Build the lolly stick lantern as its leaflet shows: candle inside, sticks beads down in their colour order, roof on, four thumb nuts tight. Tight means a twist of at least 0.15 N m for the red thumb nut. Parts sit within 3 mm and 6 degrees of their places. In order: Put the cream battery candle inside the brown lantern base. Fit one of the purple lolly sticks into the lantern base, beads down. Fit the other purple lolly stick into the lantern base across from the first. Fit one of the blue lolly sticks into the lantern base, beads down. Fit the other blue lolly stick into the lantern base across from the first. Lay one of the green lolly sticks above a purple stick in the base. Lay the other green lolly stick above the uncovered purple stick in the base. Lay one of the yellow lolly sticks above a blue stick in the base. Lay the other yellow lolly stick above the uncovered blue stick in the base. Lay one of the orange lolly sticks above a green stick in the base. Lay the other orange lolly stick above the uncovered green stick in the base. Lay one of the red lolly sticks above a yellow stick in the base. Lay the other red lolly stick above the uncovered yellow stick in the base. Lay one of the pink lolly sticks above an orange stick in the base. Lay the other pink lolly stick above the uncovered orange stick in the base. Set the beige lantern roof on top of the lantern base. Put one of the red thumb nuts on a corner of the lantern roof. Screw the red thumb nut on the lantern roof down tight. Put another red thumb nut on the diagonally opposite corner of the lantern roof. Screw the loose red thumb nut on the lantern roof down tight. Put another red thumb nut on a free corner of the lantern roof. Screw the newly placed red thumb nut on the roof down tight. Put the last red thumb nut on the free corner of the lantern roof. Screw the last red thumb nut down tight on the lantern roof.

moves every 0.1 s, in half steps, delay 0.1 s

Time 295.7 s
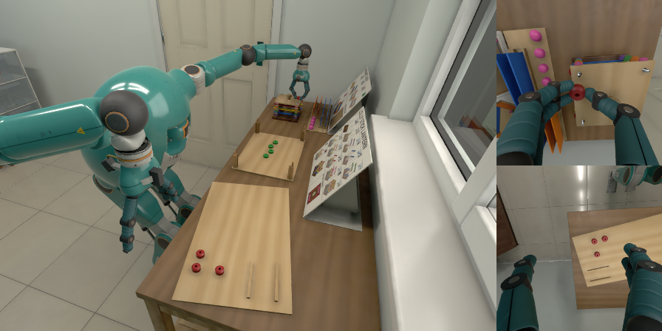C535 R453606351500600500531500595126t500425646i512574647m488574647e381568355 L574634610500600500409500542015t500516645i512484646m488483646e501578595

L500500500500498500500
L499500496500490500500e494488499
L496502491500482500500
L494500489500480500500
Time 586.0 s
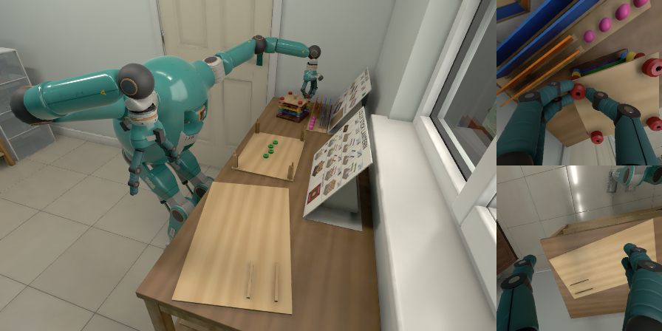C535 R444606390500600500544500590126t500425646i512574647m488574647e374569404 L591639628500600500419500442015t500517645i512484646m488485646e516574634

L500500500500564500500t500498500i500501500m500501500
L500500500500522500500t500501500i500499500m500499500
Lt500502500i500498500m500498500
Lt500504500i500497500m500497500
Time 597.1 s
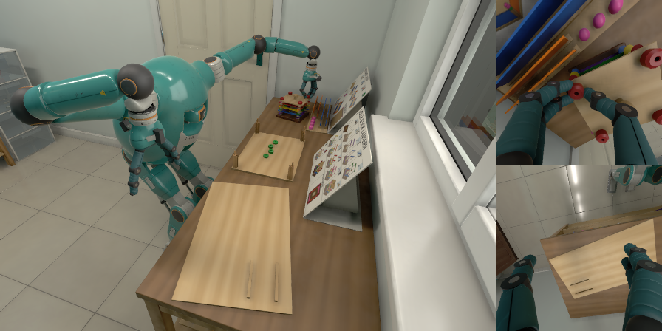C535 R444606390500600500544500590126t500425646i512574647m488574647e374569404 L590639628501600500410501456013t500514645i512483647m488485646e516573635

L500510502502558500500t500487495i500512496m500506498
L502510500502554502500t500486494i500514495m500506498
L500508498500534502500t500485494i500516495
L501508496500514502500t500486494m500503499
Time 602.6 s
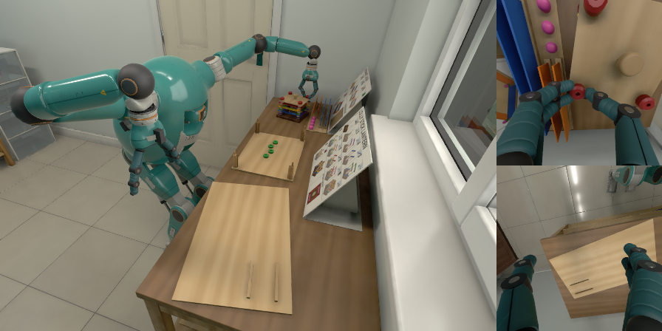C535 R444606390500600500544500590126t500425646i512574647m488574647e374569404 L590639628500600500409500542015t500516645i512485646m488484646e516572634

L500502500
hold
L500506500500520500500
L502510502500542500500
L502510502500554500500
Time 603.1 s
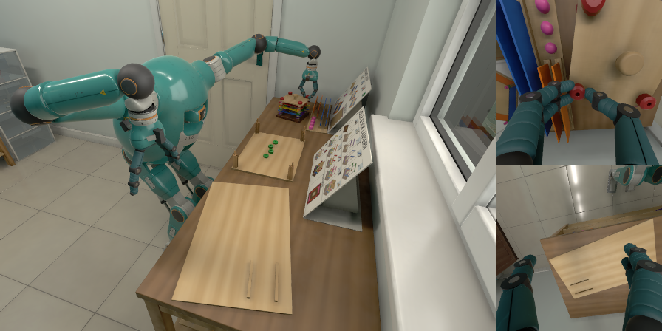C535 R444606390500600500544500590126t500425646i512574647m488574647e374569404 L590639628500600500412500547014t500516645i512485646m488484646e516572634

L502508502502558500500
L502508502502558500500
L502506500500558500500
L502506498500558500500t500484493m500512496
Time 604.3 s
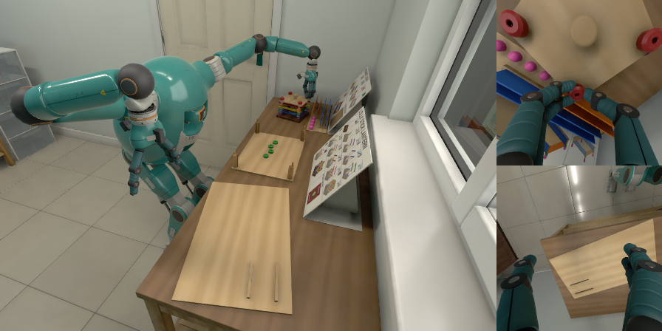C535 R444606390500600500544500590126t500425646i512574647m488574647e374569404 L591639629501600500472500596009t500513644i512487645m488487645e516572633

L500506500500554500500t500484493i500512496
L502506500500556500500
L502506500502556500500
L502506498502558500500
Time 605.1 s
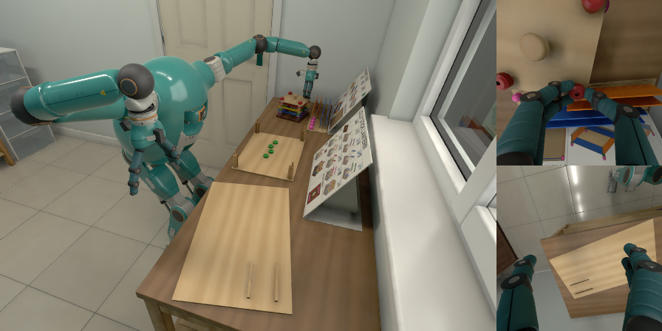C535 R444606390500600500544500590126t500425646i512574647m488574647e374569404 L591639629500600499548500588012t500515644i512485646m488486645e517573633

hold
hold
L500506500500514500500
L500506500500526500500
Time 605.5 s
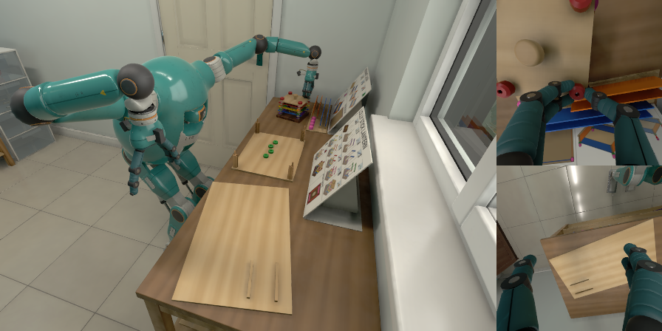C535 R444606390500600500544500590126t500425646i512574647m488574647e374569404 L591639629500600500554500584012t500515644i512485646m488486645e517573633

L500508500500530500500
L500508500502532498500
L500506500502532498500
L500508500500530500500
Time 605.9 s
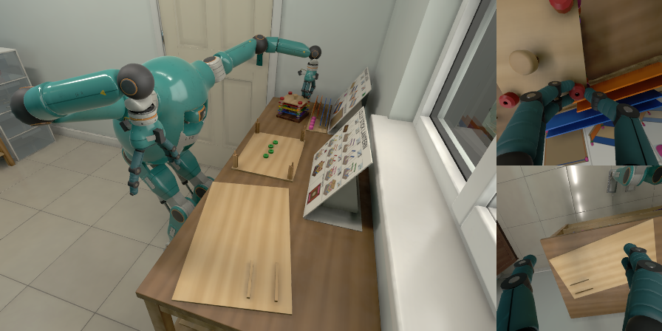C535 R444606390500600500544500590126t500425646i512574647m488574647e374569404 L591639628500600500570500571012t500515644i512485646m488486645e517573633

L500508500500518500500
L500506502500506500500
L500508502500502500500
hold
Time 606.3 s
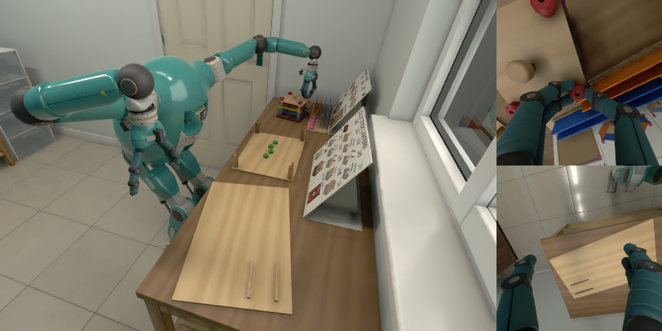C535 R444606390500600500544500590126t500425646i512574647m488574647e374569404 L591639628500600500579500561012t500515644i512485646m488486645e517573633

L500506502500504500500
L500506502500514500500
L500504502502524500500
L500504502502530500500
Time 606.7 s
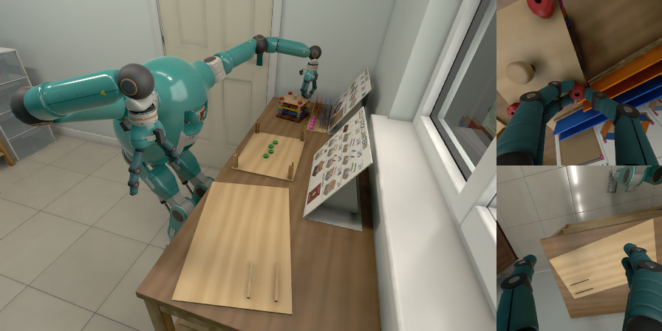C535 R444606390500600500544500590126t500425646i512574647m488574647e374569404 L591639628500600500581500559012t500515644i512485646m488486645e517573633

L500504502500532500500
L500504502500532498500
L500504502500530498500
L500504502500518500500
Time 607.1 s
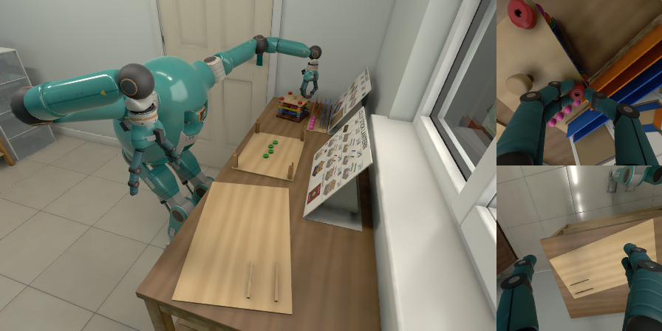C535 R444606390500600500544500590126t500425646i512574647m488574647e374569404 L592639628500600500593500537012t500515644i512485646m488486646e517573633

hold
hold
L500504502500514500500
L500504502500526500500e498494498
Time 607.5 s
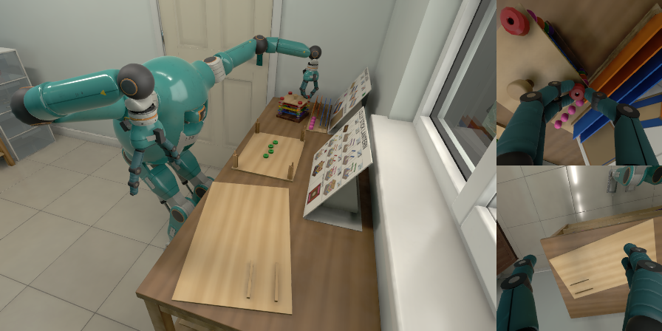C535 R444606390500600500544500590126t500425646i512574647m488574647e374569404 L592639628500600500595500530012t500515644i512485646m488486646e517573633

L500502502500530500500t500486493i500510496
L500502502500532500500t500486494m500509497
L500504502500532500500
L500504502500528498500i500511496
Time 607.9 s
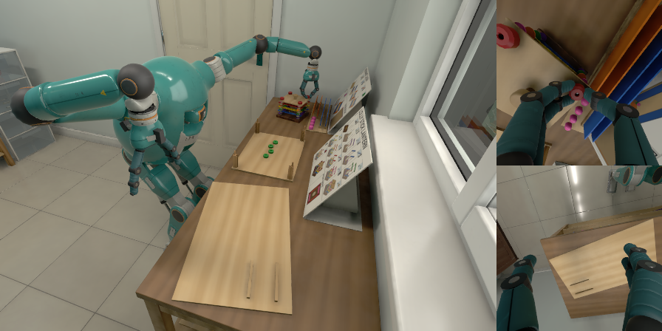C535 R444606390500600500544500590126t500425646i512574647m488574647e374569404 L592639628500600500600500509010t500514644i512486646m488487645e517572632

L500504502500518498500
hold
L500504502
Lt500485493
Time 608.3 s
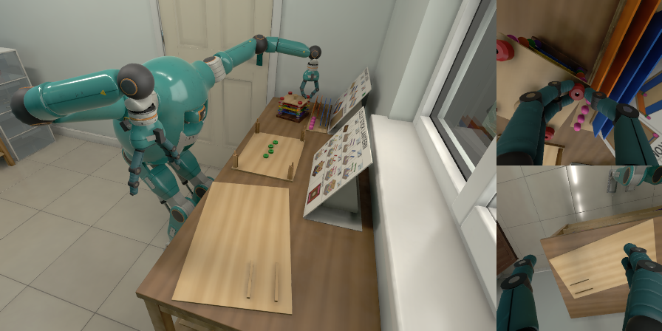C535 R444606390500600500544500590126t500425646i512574647m488574647e374569404 L592639628501600500600499495012t500515645i512485646m488485646e517573633

L500504502502502500500i500511496
L500504502502514500500
L500504502500526500500
L500504502500530500500
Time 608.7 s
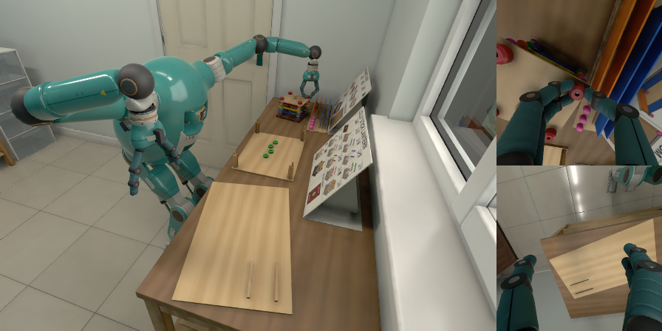C535 R444606390500600500544500590126t500425646i512574647m488574647e374569404 L592639628500600500599500488012t500515645i512485646m488485646e517573633

L500504502500530500500
L500504502502530500500
L500504502502530500500
L499504504500520500500t500484493i500514496
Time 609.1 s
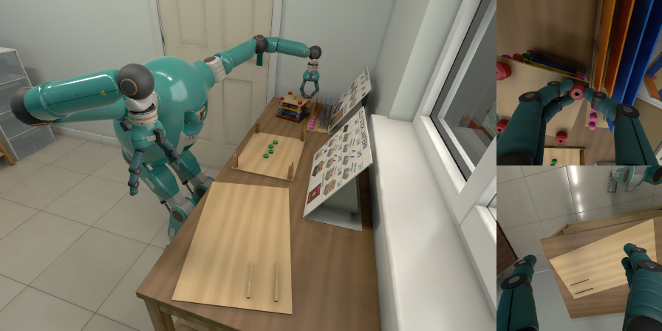C535 R444606390500600500544500590126t500425646i512574647m488574647e374569404 L592639628500600500594500467013t500515645i512483646m488486646e517573633

hold
hold
hold
L499504504500514500500
L499504504500526500500
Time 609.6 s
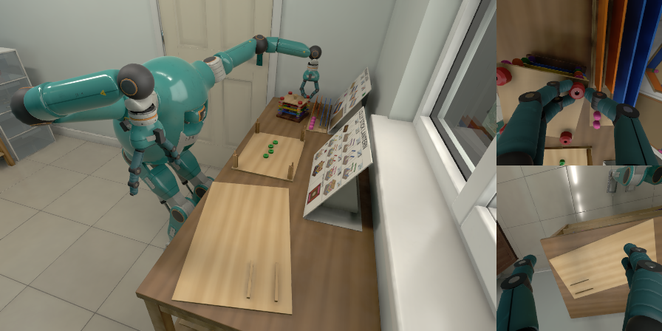C535 R444606390500600500544500590126t500425646i512574647m488574647e374569404 L591639627500600500592500461013t500515645i512483647m488487646e517573633

L499506506500530500500i500514495m500507497
L499506504500532500500
L501506504500532500500t500485493m500503498
L501504504500530500500i500513496m500502499
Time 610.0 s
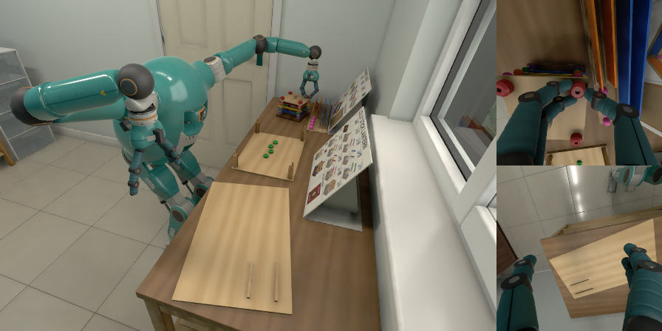C535 R444606390500600500544500590126t500425646i512574647m488574647e374569404 L591639628500600500584500445012t500515645i512482647m488490645e517573633

L499504504500518500500
Lt500485493i500515496
Lt500484492i500516495m500502499
hold
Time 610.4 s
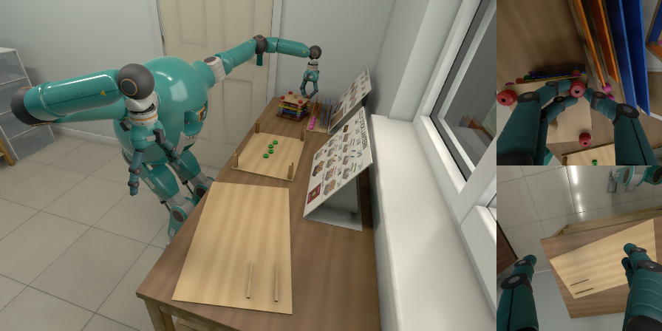C535 R444606390500600500544500590126t500425646i512574647m488574647e374569404 L591639628500600500574500433011t500514644i512481647m488491644e517573633

Lt500488495i500512497
L500502502t500496499i500504499m500501500
L500498500t500501500i500499500m500499500
Lt500502500i500498500m500497500
Lt500505500i500497500m500493500
Lt500509500i500494500m500488501
Lm500486502
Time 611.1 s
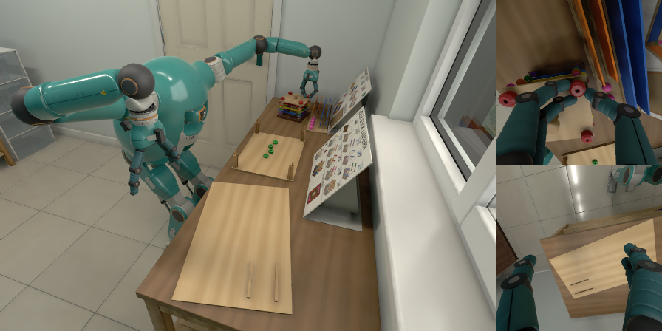C535 R444606390500600500544500590126t500425646i512574647m488574647e374569404 L591639628500600500574500432014t500516645i512479647m488490644e517573633

Lt500505501i500499500m500490502
L502500502i500502500m500496501
L505498507
L505498507500472500500
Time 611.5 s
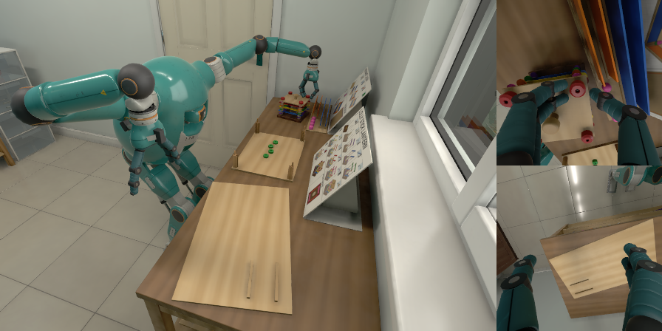C535 R444606390500600500544500590126t500425646i512574647m488574647e374569404 L591639628500600500574500432031t500524645i512476647m488476646e517573633

L503500505500426500500
L502502502500398500500e500496498
L500502502500390500500
L500500502498388500500
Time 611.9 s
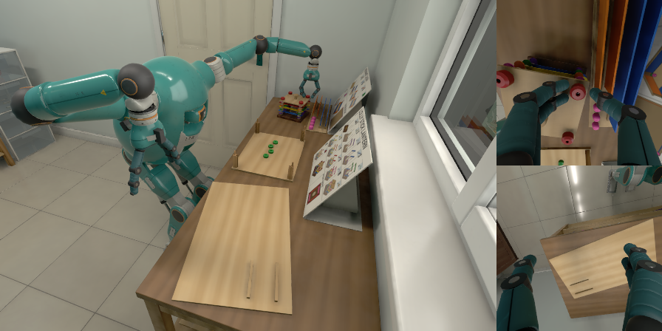C535 R444606390500600500544500590126t500425646i512574647m488574647e374569404 L592639629500600500593500463030t500524646i512477647m488477646e518573633

L499500504498388500500
L500500502500388502500
L498500500500388502500t500498500i500501500e498494498
L498500500500416500500t500494500i500505500m500509500
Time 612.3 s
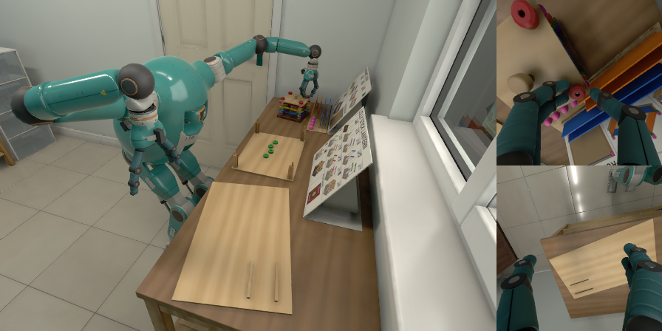C535 R444606390500600500544500590126t500425646i512574647m488574647e374569404 L592639630501600500589500545030t500524646i512477647m488477646e517573633

L500498502500464500500m500510500
L500500502t500494500i500505500m500506500
L500502500500500500500t500494500i500505500
Lt500498500i500505500m500499500
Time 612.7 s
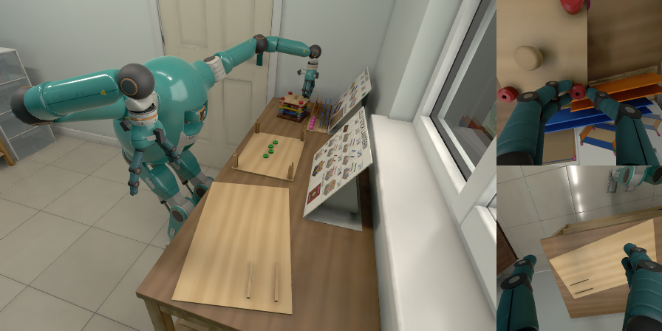C535 R444606390500600500544500590126t500425646i512574647m488574647e374569404 L592638630500600500558500581020t500519646i512481647m488483647e517572633

L500500500t500494498i500504499m500505499
Lt500487494i500509496m500512496
Lt500486494i500509496
Lt500488495i500508497
L500500500t500488495i500508497
Lt500486494i500509497m500512496
L500502500t500485493i500510496m500513495
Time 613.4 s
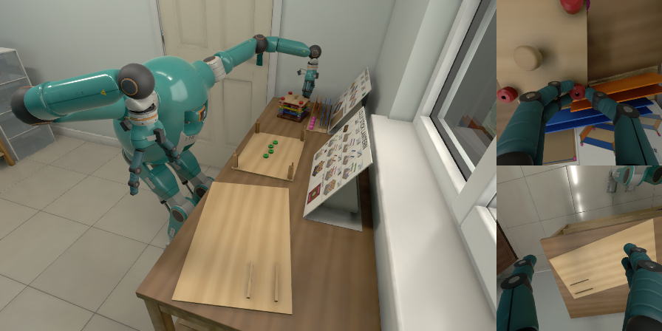C535 R444606390500600500544500590126t500425646i512574647m488574647e374569404 L592639630500600500559500581015t500516645i512485646m488484646e517572633

L500504500500506500500
L500504500500518500500
L500506500500526500500i500510496
L500504500500528500500t500484493i500511496m500514495
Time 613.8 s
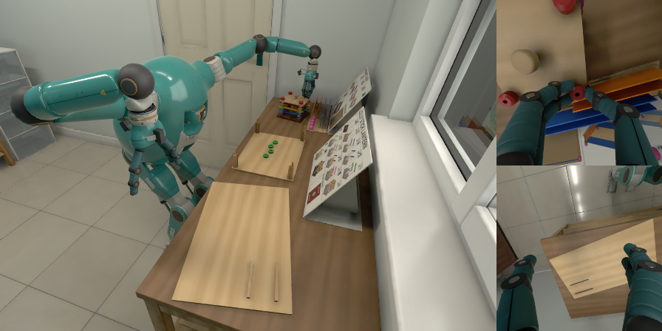C535 R444606390500600500544500590126t500425646i512574647m488574647e374569404 L592639630500600500564500577014t500516645i512485646m488485646e517572633

L500504500500528500500
L500504500500528500500t500483493
L500504500502528500500
L500504500502528500500
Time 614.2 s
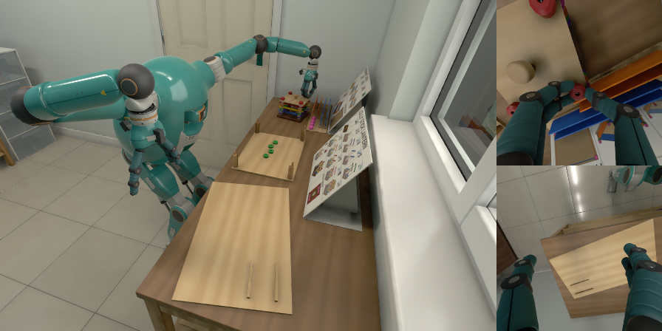C535 R444606390500600500544500590126t500425646i512574647m488574647e374569404 L592639629501600500578500563013t500515645i512485646m488486646e517573633

L498504502500522500500
Lt500484492i500512495m500510496
Lt500485493i500512496m500510496
L498502500i500510497m500509497
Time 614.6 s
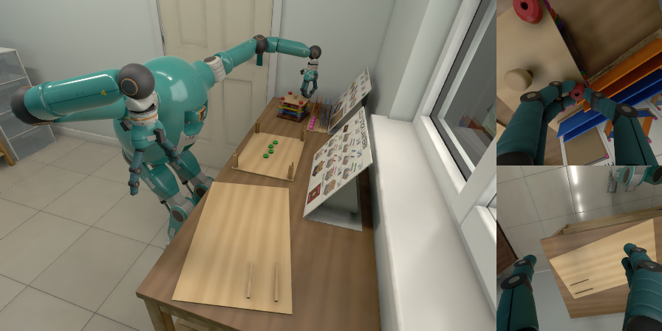C535 R444606390500600500544500590126t500425646i512574647m488574647e374569404 L592639630501600500586500551006t500512644i512487645m488490645e517573633

Lt500488495i500509497m500508497
Lt500487495
Lt500489496i500508497m500508497
L498504500500506502500t500491497i500508498m500505498
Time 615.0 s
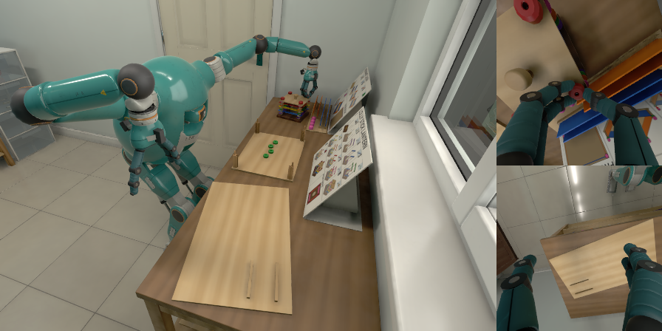C535 R444606390500600500544500590126t500425646i512574647m488574647e374569404 L592639630501600500586499551007t500512644i512487645m488490645e517573633

L500502500500516500500m500505498
L500502498500526500500m500506498
L500502498500530500500
L498504500502532500500t500490496m500506497
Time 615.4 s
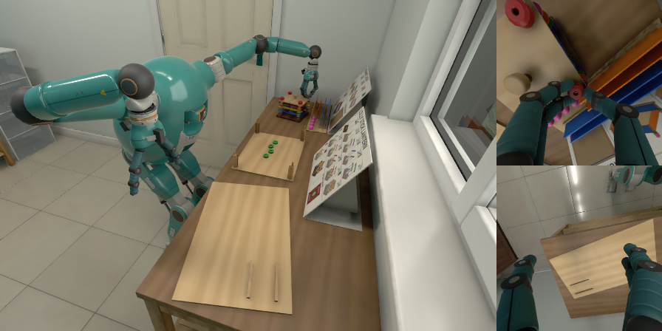C535 R444606390500600500544500590126t500425646i512574647m488574647e374569404 L592639629501600500591500542011t500514645i512484646m488488646e517573633

L500504502502532500500t500489496i500509497m500507497
L499506504500528500500
L499504504500516500500
hold
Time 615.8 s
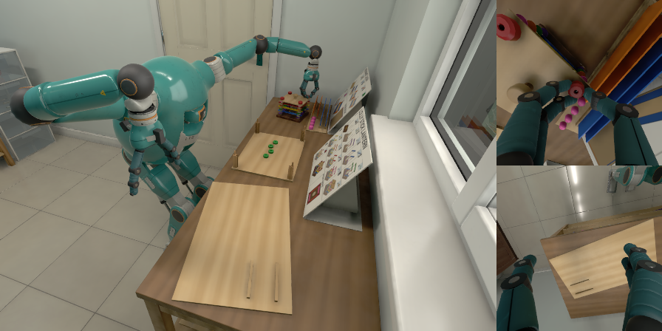C535 R444606390500600500544500590126t500425646i512574647m488574647e374569404 L592639628500600500598500519011t500514645i512482647m488490645e518573632

hold
L499502504m500503499
L500498502t500495498i500508498m500499500
Lt500504500i500501499m500490502
Lt500509500i500497499m500485502
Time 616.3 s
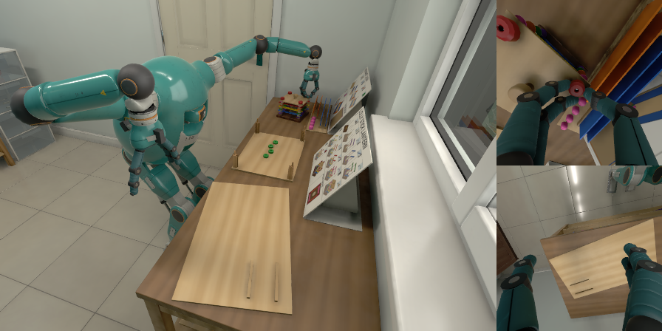C535 R444606390500600500544500590126t500425646i512574647m488574647e374569404 L592639628500600500598500518011t500514645i512480647m488492644e518573632

L500498500t500511501m500486502
Li500496500m500490501
Lt500503500i500498500m500496500
Lm500499500
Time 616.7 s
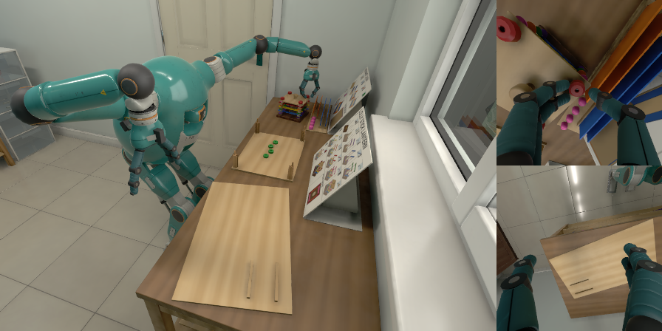C535 R444606390500600500544500590126t500425646i512574647m488574647e374569404 L592639629500600500598500518029t500524646i512477647m488478647e518573633

L500492500
L500480500i500501500
L498460500
L494440499
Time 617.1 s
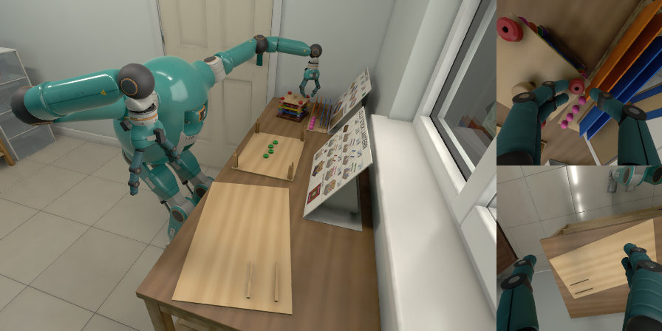C535 R444606390500600500544500590126t500425646i512574647m488574647e374569404 L592637629500600500598500518031t500524645i512476647m488477647e517573633

L481430492t500509500i500491500m500491500
L464432485t500515500i500485500m500485500
L448438482
L441442478
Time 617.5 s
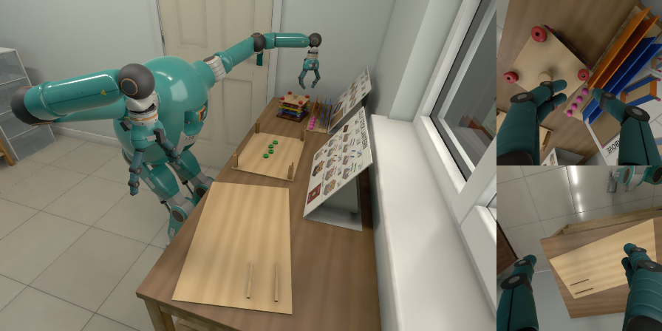C535 R444606390500600500544500590126t500425646i512574647m488574647e374569404 L588622627501600500598499518043t500531645i512471647m488470647e513571636

L447454480
L462468485
L477482492
hold
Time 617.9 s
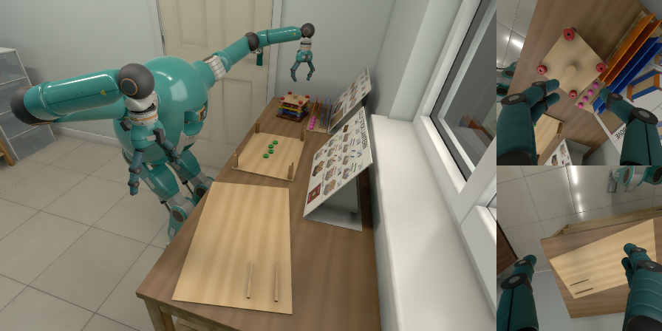C535 R444606390500600500544500590126t500425646i512574647m488574647e374569404 L577612623501600500598499518059t500539645i512463647m488462647e506571642

hold
hold
hold
hold
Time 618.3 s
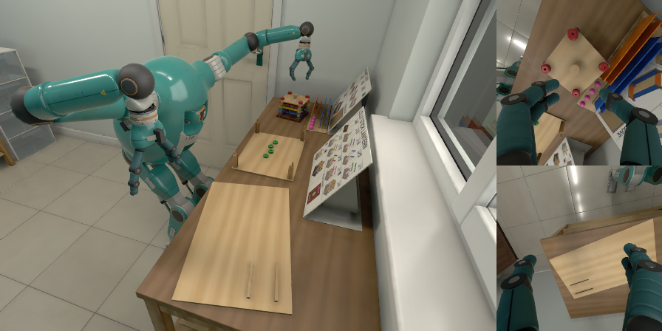C535 R444606390500600500544500590126t500425646i512574647m488574647e374569404 L576611622500600500598500518059t500539645i512463647m488462647e506571642

hold
hold
hold
hold
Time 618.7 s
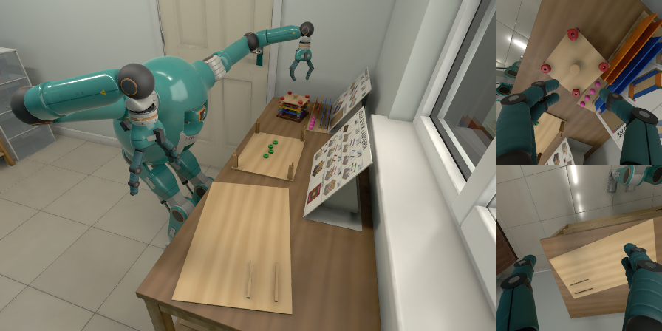C535 R444606390500600500544500590126t500425646i512574647m488574647e374569404 L576611622500600500598500518059t500539645i512463647m488462647e506571642

hold
hold
hold
hold
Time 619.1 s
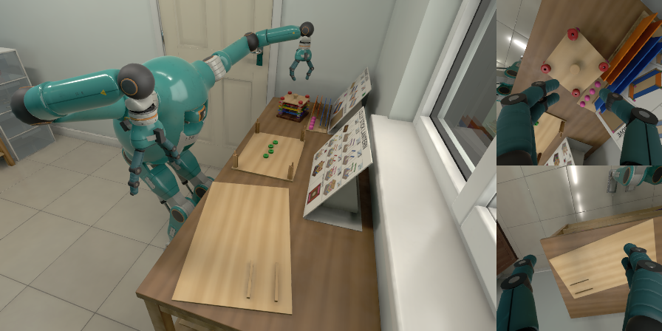C535 R444606390500600500544500590126t500425646i512574647m488574647e374569404 L576611622500600500598500518059t500539645i512463647m488462647e506571642

done
